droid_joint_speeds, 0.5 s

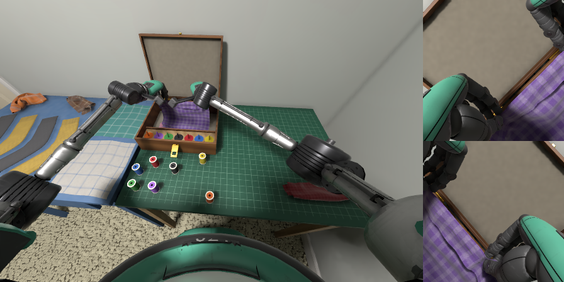R joints 58 9 -63 78 5 -60 49, 639 60 157, 39 0 -92, 89 25 38, 0, tips 15 39 125, 21 52 126, 4 50 125, -12 47 122, -28 49 109. L joints 41 40 -34 91 35 -45 13, 652 218 156, 38 -3 -93, -88 29 -37, 0, tips 16 -43 123, 21 -57 125, 5 -55 124, -13 -51 122, -28 -53 109. Torso joints 301. Base. Head 0 48. Camera 108 0 550, 61 0 -79, 0 -100 0

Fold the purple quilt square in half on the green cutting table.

[0.01, -0.07, 0.00, -0.22, -0.03, 0.16, 0.00, 1.00, 0.000, 0.000, 0.000, 0.000, 0.000, 0.000, 0.000, 0.000, 0.000, 0.000, 0.000, 0.000, 0.000, 0.000, 0.000, 0.06, -0.10, -0.04, -0.21, 0.00, 0.11, -0.08, 1.00, 0.000, 0.000, 0.000, 0.000, 0.000, 0.000, 0.000, 0.000, 0.000, 0.000, 0.000, 0.000, 0.000, 0.000, 0.000, 0.000, 0.000, 0.000, 0.000, 0.00, 0.00]
